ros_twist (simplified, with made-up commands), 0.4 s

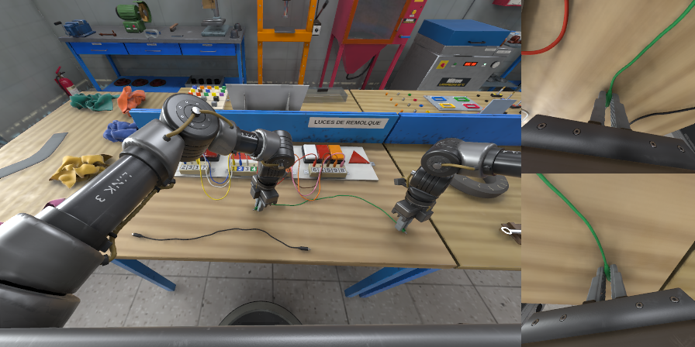R 416 -492 14, -19 -7 -98, 33 -94 0, 10. L 498 2 14, -9 18 -98, -90 -44 0, 10. Base. Head 0 49. Camera 127 0 622, 66 -1 -75, -1 -100 0

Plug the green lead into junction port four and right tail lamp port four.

right_twist: {linear: {x: 0.008, y: 0.012, z: 0.064}, angular: {x: 0.01, y: -0.08, z: -0.01}}
right_gripper: {position: 0.000}
left_twist: {linear: {x: 0.004, y: 0.000, z: 0.042}, angular: {x: -0.02, y: -0.03, z: 0.01}}
left_gripper: {position: 0.000}
cmd_vel: {linear: {x: 0.000, y: 0.000}, angular: {z: 0.000}}
head: {pan: 0.00, tilt: 0.00}
